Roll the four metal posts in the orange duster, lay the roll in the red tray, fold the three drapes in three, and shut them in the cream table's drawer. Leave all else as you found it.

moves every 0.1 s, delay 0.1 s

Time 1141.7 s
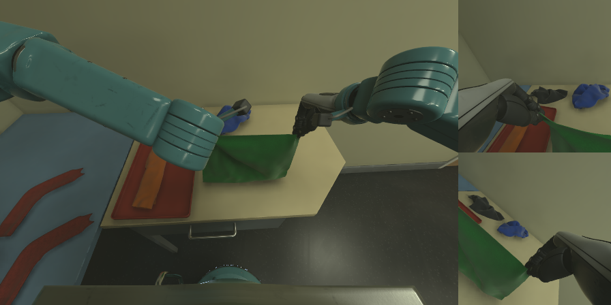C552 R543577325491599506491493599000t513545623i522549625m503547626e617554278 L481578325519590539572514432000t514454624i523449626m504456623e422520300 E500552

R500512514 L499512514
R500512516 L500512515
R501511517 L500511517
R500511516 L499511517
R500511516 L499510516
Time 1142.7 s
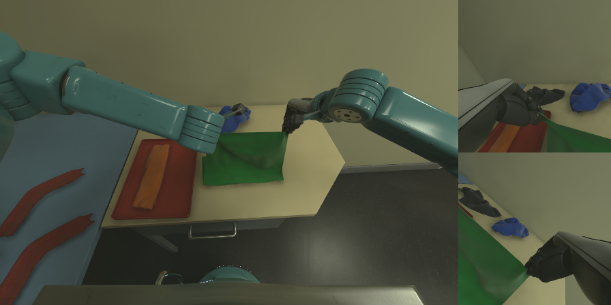C552 R543589342491599506490493599000t513545623i522549625m503547626e613560281 L481590341519590539572514432000t514454624i523449626m504456623e422528301 E500552

R501514514 L500513514
R500514513 L500515513
R500515512 L500515513
R500515512 L500515513
R500515512 L500515512
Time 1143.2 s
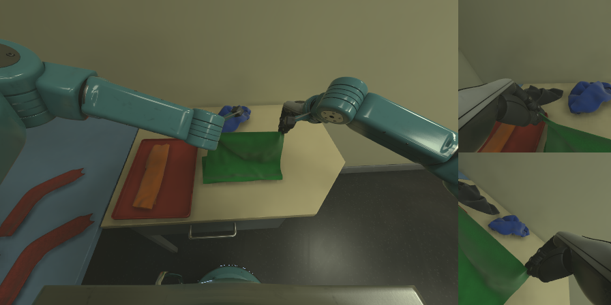C552 R543597349491599506490493599000t513545623i522549625m503547626e610563282 L481598349519590539572514432000t514454624i523449626m504456623e423533302 E500552

R500514513 L499515513
R501515513 L499515513e505507502
R501515512e496503503 L499514512
R501512510 L500511510
R500507507 L500508507
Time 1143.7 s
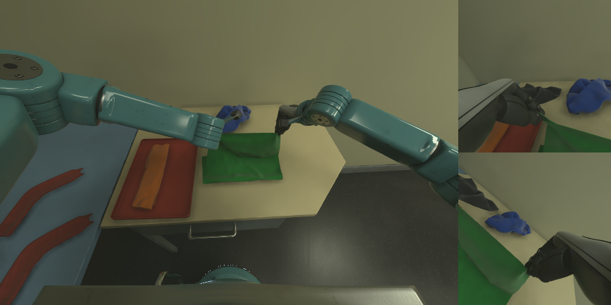C552 R543604356491599506490493599000t513545623i522549625m503547626e607565283 L480605355519590539572514432000t514454624i523449626m504456623e425536303 E500552

R500505503 L499505503
hold
hold
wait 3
R500503500 L500502501
R500506500 L500505501500500499500
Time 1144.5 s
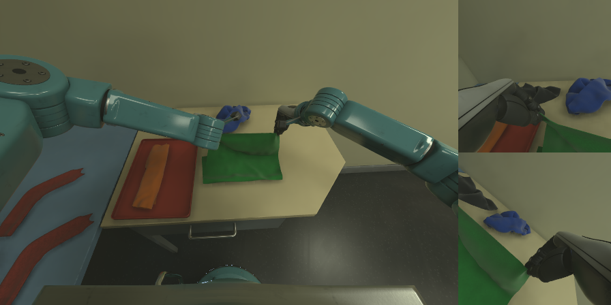C552 R543605357491599506490493599000t513545623i522549625m503547626e607566283 L480606356519590539572514432000t514454624i523449626m504456623e426538303 E500552

R500511501501499500500 L499510500499500498500
R500514502 L499513501498500498500
R500515501502500501500 L499514500498500498500
R500515500502500501500 L499513499498500498500
R501513496503500500500 L499512495
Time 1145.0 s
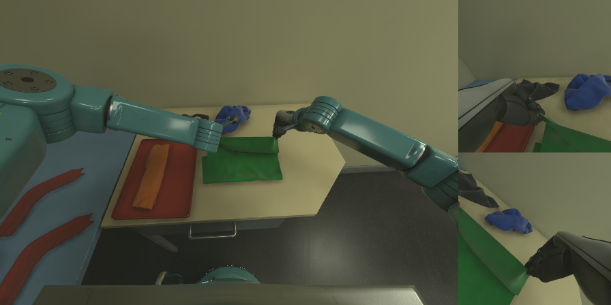C552 R542612357490599508490491599000t513545623i522549625m503547626e607570282 L480612356522590537572510432000t514454624i523449626m504456623e425542303 E500552

R500511491503500500500 L500510491
R500508488503500500500 L500509487e495514498
R501507486503500500500 L500508485e493515497
R501508485503500500500 L499508486500500499500e494515497
R500508486503500501500 L500507486e494515497
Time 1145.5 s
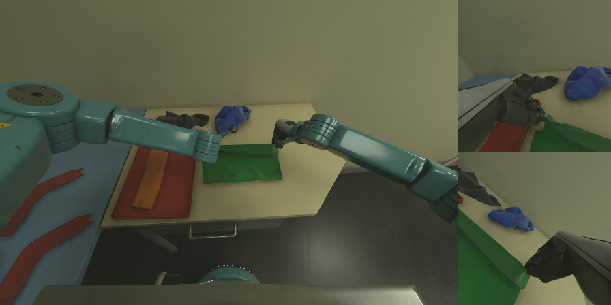C552 R543617351490598515490484598000t513545623i522549625m503547626e610573276 L480617349523590537572509432000t514454624i523449626m504456623e423548302 E500552

R500508486503500501500 L500508485e496514497
R500507486503500500500 L500508485
R500507485503500500500 L500508485
R501508485503500500500 L499508485e498512497
R501508486503500500500 L499508486e496516495
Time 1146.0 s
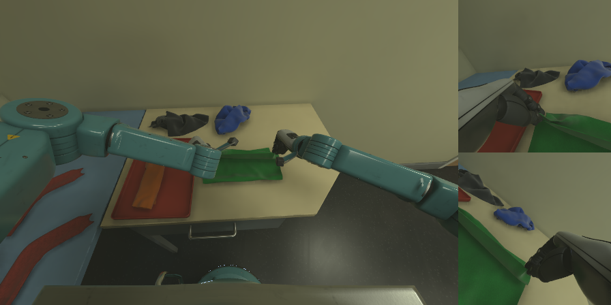C552 R543621344489597520490479597000t513545623i522549625m503547626e613576270 L480621341524590537572509432000t514454624i523449626m504456623e421554300 E500552

R500508486503500500500 L499508486e498515496
R500508486504500500500 L500508485
R500509486504500500500 L500508485
R500508486503500501500 L500508485
R500508486503500501500 L500508486
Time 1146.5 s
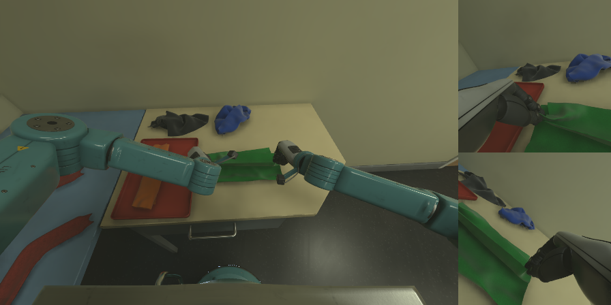C552 R543625336488596526491473596000t513545623i522549625m503547626e615579264 L480625333524590537572509432000t514454624i523449626m504456623e420560298 E500552

R501508487503500500500 L500508486
R501509487503500500500 L500509486
R500510487503500500500e503502490 L500510487e499516493
R500510488503499500500 L500510488e499517493
R500508491 L499508491
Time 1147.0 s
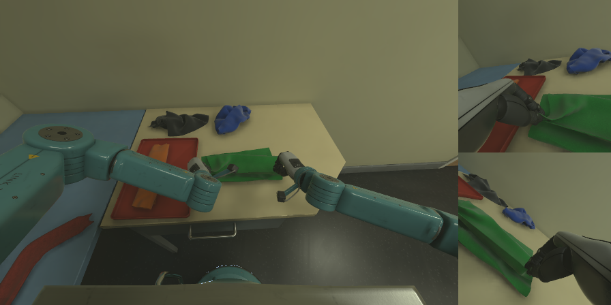C552 R543630330488594531491467594000t513545623i522549625m503547626e616581259 L481630327524590536572509432000t514454624i523449626m504456623e420567296 E500552

R500506494501500500500 L500505494
L500503497
hold
R501500500
hold
